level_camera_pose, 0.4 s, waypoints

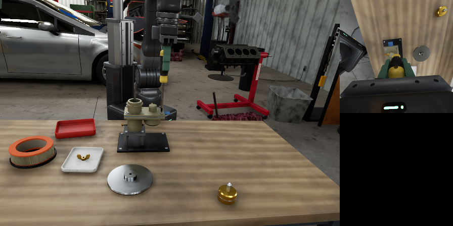R -4 145 728, 0 100 0, 11 0 -99, 32. Base. Camera 439, 3 39 92, 100 -7 0
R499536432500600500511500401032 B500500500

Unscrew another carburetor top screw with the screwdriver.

R499536431500600500427500432022
